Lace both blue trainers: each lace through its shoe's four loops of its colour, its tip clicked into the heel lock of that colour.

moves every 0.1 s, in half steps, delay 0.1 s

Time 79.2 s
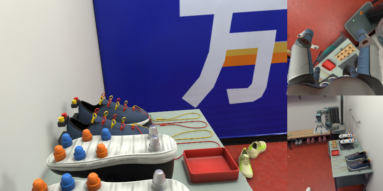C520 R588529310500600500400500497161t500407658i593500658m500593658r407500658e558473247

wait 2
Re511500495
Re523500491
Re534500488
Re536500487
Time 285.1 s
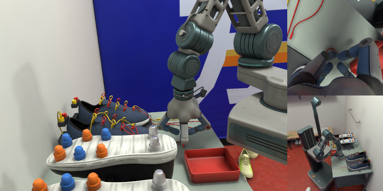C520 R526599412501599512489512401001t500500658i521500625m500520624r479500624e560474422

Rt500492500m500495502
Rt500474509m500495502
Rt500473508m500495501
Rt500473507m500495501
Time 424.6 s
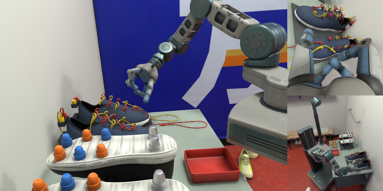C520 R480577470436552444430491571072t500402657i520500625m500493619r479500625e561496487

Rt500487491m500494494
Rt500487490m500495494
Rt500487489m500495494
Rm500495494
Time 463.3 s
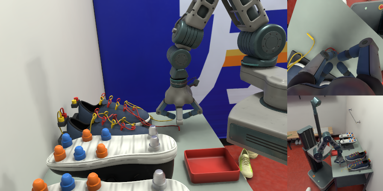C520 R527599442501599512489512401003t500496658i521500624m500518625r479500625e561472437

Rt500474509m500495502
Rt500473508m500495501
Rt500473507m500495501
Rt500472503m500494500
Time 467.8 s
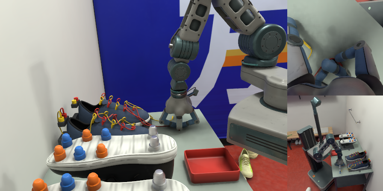C520 R528611446501599512489513401084t500374636i512500628m500477598r488500628e552479438

Ri495500501r505500501
Ri495500501r505500501
Ri494500500r506500500
Ri494500499r506500499
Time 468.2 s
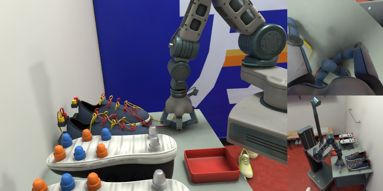C520 R528611446501599512489513401084t500374636i508500629m500477598r492500629e552479438

hold
R500498500500512498500i495500497r505500497
R500490502501528496500
R494474501499550492500
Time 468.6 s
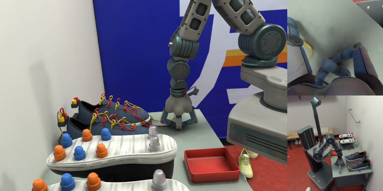C520 R528610446503599512483513402084t500374636i507500631m500477598r493500632e553478438

R484456498499568490500e511490511
R462444495497578490500
R443440490495584489500
R423438490495586489500
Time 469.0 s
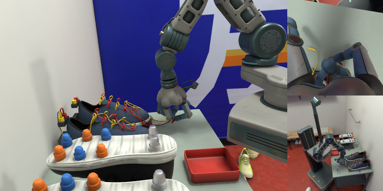C520 R523600446514599507438514423084t500374636i507500631m500477598r493500632e554476440

R412434490493586491500
R411434490491586493500
R409436490489586492500
R407442488489586494500
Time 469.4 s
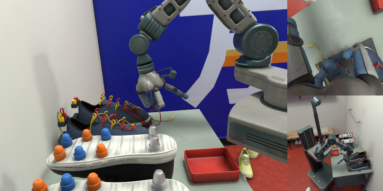C520 R505586443520597490405517474084t500374636i507500631m500477598r493500632e548476445

R407446488488586496500
R407450488486586500500
R409456490486588502500
R414472495487588504500
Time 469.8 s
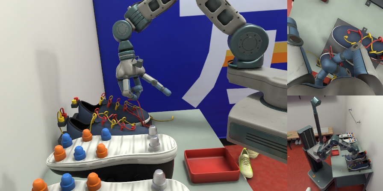C520 R485575439510596472408520534084t500374636i507500631m500477598r493500632e540478449

R423488500487586506500
R440510508489576507500
R461526519491562507500
R488532529495540505500
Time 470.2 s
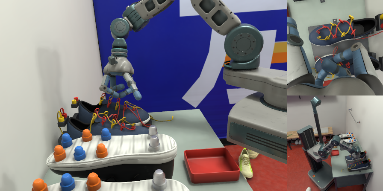C520 R470574440489593466442522578084t500374636i507500631m500477598r493500632e537478451

R509530536497520504500
R521526537
R522522533500502502500
R517516526
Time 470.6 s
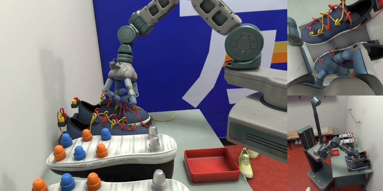C520 R472580447482592466453523585084t500374636i507500631m500477598r493500632e538479454

R510510515
R505506509
hold
hold
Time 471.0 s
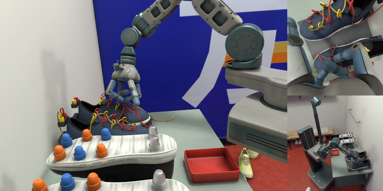C520 R473582450482592466453522585084t500374636i507500631m500477598r493500632e539479457

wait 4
R497502506502496500500i497500498r503500498
R496504512504492501500
R494504517504492499500
R491504519502492498500r503500497
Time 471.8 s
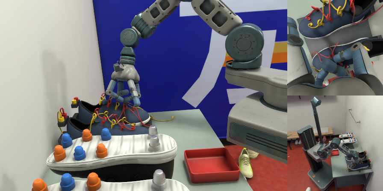C520 R473582452483593467450521584084t500374636i507500631m500477598r492500632e539480457

R490504517i497500497
R492504515502500502500i498500498
R494502515507502505500
R494500513515502508500
